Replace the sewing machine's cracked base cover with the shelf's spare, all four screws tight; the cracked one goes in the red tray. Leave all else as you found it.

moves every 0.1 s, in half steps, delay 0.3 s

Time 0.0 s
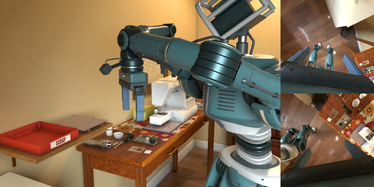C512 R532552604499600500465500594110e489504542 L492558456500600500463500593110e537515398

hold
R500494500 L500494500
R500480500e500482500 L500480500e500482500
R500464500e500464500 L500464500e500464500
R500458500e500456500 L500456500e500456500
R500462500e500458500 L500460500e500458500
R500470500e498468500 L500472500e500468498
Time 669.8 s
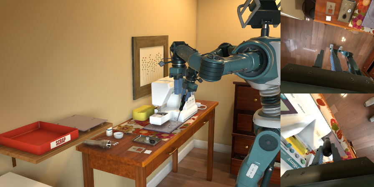C512 R568608712475595517545527415025e641531741 L542572591500600500550500586023e565533521

R500500500474602518500
R500500500474602518500e502518500
R500500498474602518500
R500500500474604518500
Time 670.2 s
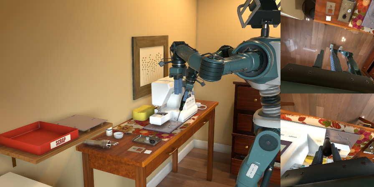C512 R567608712475595517478512403025e642534741 L542572591500600500550500586023e565533521

R500500500474604520500
R500500500474602520500e504516500
R500500500474602518500
R500498500474602518500
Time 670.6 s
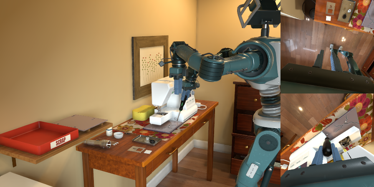C512 R567608712475595517416488446025e643539741 L542572591500600500550500586023e565533521

R500500500475596516500
R498504500485560511500
R498508500494522505500
hold
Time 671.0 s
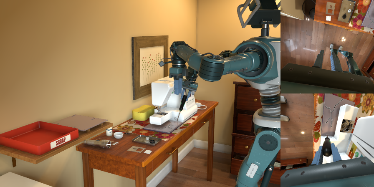C512 R567608712475595517407471522025e644544741 L542572591500600500550500586023e565533521

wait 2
R500500500
R500496500
R500494500
R502496498
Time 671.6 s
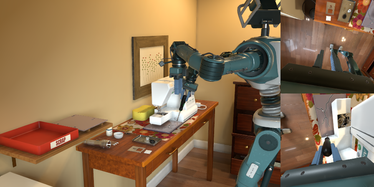C512 R567609712475595518414470540025e644546741 L543572591500600500550500586023e565533521

R502498498
hold
hold
hold
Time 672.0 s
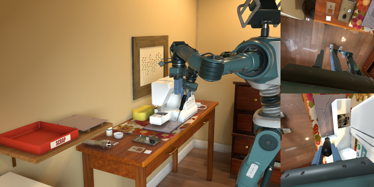C512 R567608712475595517413470540025e644546741 L542572591500600500550500587023e565533521

R500500500
R498504502
R498508502
hold
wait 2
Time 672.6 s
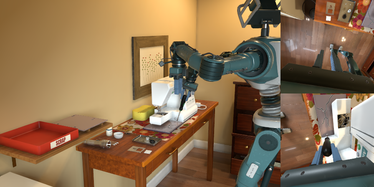C512 R567609712475595517413470540025e644546741 L542572591500600500550500586023e565533521

hold
R500504500511458493500
R500504500523414484500e496480502
R500504500526398482500
R500504500526398482500
R500504500526396482500e494476501
